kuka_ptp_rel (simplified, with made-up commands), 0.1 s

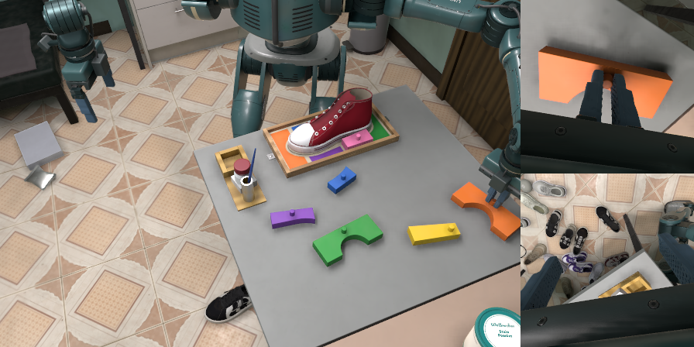R joints 119 62 -102 95 -75 102 -61, 449 -351 981, 0 0 -100, -100 -7 0, 110. L joints 87 76 -100 74 93 -78 -45, 434 559 766, 0 0 -100, 67 74 0, 11. Torso joints 272. Base. Camera 1136 192 1647, -61 -17 -77, -19 98 -6

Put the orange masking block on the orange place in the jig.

L: PTP_REL {A1 0.50, A2 0.46, A3 0.37, A4 0.96, A5 -0.29, A6 -0.82, A7 0.03}
L: GRIP(0.0)
